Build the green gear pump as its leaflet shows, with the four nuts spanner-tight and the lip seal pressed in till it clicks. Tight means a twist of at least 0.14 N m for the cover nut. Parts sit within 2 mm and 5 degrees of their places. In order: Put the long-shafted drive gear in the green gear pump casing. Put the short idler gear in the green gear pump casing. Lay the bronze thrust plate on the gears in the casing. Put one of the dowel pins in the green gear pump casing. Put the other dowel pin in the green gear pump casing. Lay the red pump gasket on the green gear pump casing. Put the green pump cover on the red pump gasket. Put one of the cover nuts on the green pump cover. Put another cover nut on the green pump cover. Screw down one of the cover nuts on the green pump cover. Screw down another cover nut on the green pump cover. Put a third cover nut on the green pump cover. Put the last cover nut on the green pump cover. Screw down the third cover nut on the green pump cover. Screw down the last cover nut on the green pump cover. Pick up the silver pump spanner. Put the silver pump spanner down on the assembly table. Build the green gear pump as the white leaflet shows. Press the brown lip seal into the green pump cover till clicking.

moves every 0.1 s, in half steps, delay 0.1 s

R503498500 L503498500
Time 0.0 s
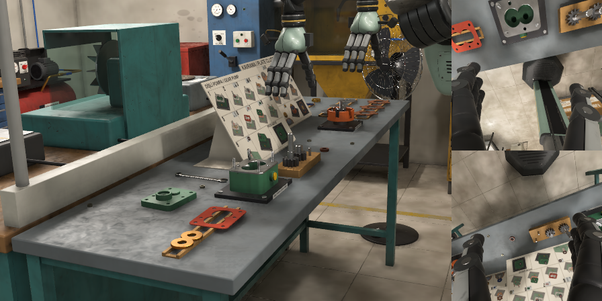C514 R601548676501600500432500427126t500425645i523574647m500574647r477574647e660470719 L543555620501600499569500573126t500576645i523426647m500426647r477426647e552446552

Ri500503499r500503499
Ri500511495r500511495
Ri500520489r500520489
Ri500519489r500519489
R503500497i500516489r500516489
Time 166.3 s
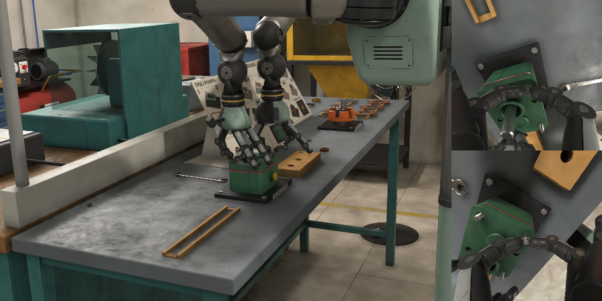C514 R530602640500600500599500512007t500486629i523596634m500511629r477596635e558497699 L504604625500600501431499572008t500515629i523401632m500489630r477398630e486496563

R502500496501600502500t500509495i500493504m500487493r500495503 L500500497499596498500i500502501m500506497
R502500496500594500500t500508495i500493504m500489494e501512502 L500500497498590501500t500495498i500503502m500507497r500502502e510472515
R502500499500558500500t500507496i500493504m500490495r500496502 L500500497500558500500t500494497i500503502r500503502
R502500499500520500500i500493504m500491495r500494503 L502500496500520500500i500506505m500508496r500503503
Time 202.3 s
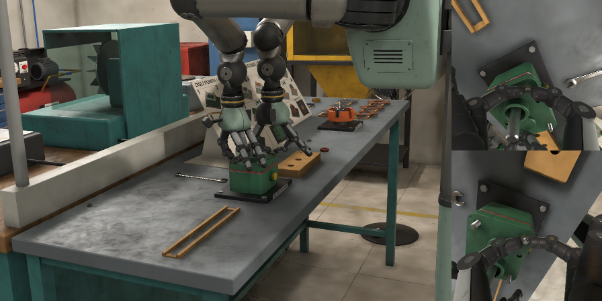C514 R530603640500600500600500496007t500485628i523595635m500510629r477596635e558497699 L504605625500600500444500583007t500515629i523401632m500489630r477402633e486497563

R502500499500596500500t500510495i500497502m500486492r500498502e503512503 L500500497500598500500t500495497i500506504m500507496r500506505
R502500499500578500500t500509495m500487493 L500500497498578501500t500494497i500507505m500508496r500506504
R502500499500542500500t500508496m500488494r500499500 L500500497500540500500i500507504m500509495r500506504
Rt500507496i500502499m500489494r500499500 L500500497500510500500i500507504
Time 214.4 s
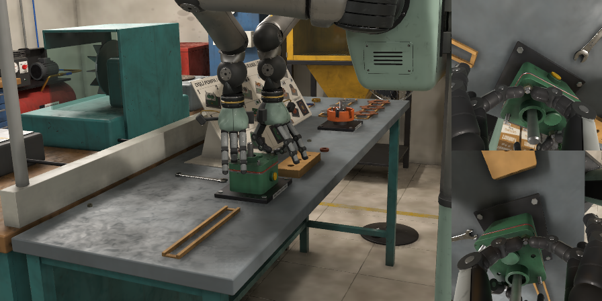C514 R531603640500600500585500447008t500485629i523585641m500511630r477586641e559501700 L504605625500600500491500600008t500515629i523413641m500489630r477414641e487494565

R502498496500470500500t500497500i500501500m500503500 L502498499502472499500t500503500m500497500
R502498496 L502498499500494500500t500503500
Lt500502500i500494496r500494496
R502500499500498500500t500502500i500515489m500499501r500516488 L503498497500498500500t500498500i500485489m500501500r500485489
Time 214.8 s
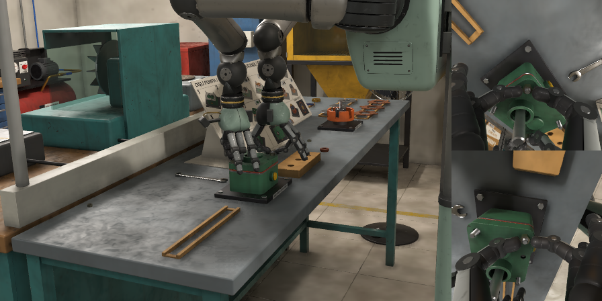C514 R531603639500600500597500478013t500483629i523587640m500513630r477587641e559500700 L504605625500600500460500592013t500517629i523413640m500486630r477413641e487497564

R500500500500460500500t500502499m500499500 L503498497501460502500t500498500m500501500
R500498500500416500500t500507497i500509493m500492496r500510493e496480495 L503498500501416502500t500494497i500494495m500508496r500494495
R502498499500420500500t500508496i500498502m500490494r500498501 L502500499500420500500t500497500i500497497m500502500r500497497
R502498499500450500500m500492496r500494505 L502498499502450499500t500498499i500499499m500503499r500499499
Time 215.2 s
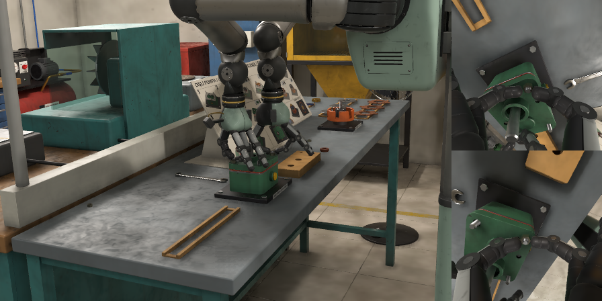C514 R530603640500600500600500498011t500484629i523600631m500513630r477600632e558498699 L504605625500600500442500581011t500516629i523399631m500487630r477399631e486499563

R503498497500508500500t500507497i500495504m500491496r500494504 L503498497500508500500t500493496i500503502m500509495r500503502
R503498497501564502500i500494505m500490495r500493505 L503500497500564500500t500491494i500506505m500513492r500506505e505478509
R503498497501592502500t500508496i500494504m500489494r500494504 L503500497500592500500i500506505m500511494r500506505
R503500497500598500500t500509495i500495504m500488493r500494504 L502500496498598501500t500491495i500506505r500506505
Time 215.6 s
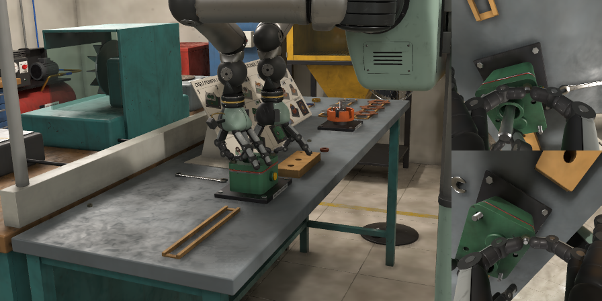C514 R530603640500600500600500506007t500486629i523595636m500511630r477593636e558498699 L504605626500600500435500576005t500514628i523402633m500491628r477402633e486499563

R503500497500598500500m500487493r500493504 L501500494498598501500t500492496i500507505m500510496r500507505
R503500497500596500500i500496503m500488493r500493504e501512502 L499500496498596501500i500507504m500508496r500507504e503490503
R503500497500564500500t500508496i500499501m500490494r500493504 L500500497500564500500t500495498i500507504m500504499r500507504e505482506
R502500499500524500500t500507496m500491495r500494503 L500500497500524500500t500496498i500507504m500503500r500507504
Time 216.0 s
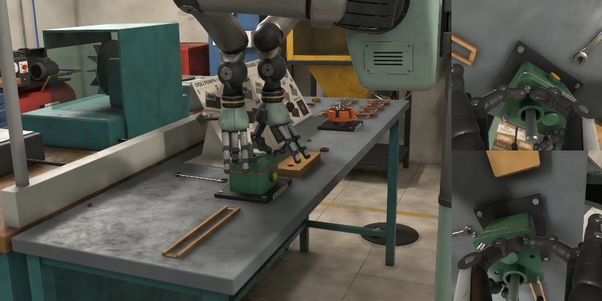C514 R530603639500600500578500437007t500486629i523590639m500511630r477585641e559502700 L504605626500600500504500600004t500514629i523410639m500491628r477410639e487494564

Rm500492495r500495502 Li500507504m500502500r500507504
Rt500506497i500499500m500492496 Li500507504r500507504
Rt500505497m500494496 Lt500500499i500486491m500496502r500486491
R503500497500490500500t500502499i500501499m500497499r500501500 L500502497500488500500t500504500i500485491m500492503r500485490
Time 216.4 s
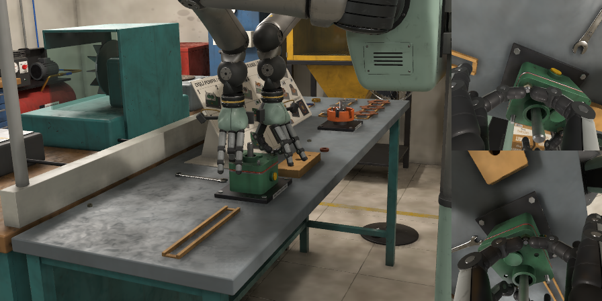C514 R530603639500600500570500429007t500486629i523589640m500511630r477579644e559502700 L504604626500600500515500599004t500514629i523417643m500491628r477417643e488492565

R502500499500474500500t500499500m500500501 L500502497500474500500i500486491m500490503r500486491
R502500499500440500500i500505497m500501500 L502500499500442500500i500491493r500490492
R503500500500408500500t500499500 L503498497502408499500m500497501
R503498500500426500500t500498500m500502500 L503496497503424500500m500501500
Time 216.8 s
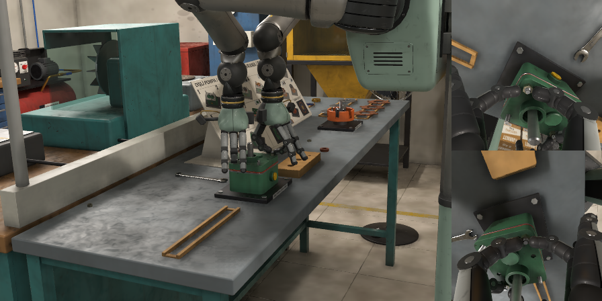C514 R530603639500600500580500440008t500485629i523585643m500511630r477580644e559501700 L504605625500600500501500600014t500517629i523402634m500484631r477402633e487494565

R502498496500468500500t500497500m500503500 L502498499501468502500i500497497
Rt500497500
Rt500499500i500506496m500502500r500510495
R502498499500498500500t500502500i500514489m500499501r500523485 L502498499500496500500t500499500m500502500
